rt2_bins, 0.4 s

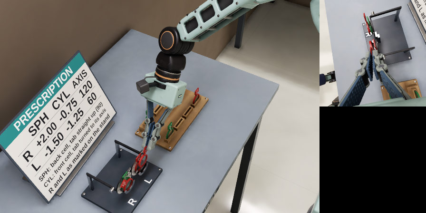R 531 141 144, 0 50 -86, 100 -2 0, 2. Base. Camera 139 723 1044, 35 -58 -74, -86 -51 -2

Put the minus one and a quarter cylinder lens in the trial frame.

0 129 129 127 128 128 128 255 128 128 128
